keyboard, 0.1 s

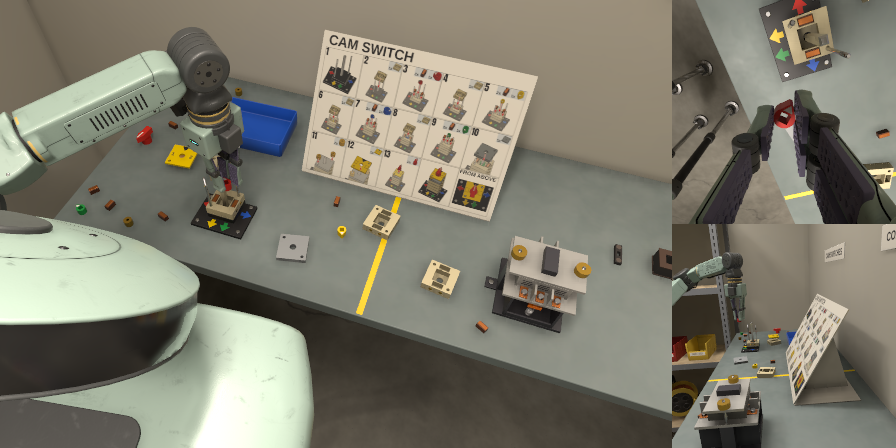R -180 707 620, 0 100 0, 59 0 81, 16. Base. Camera 885, 2 80 59, 100 -2 0

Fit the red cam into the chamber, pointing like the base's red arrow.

> a5 r2 w11 q10 x3
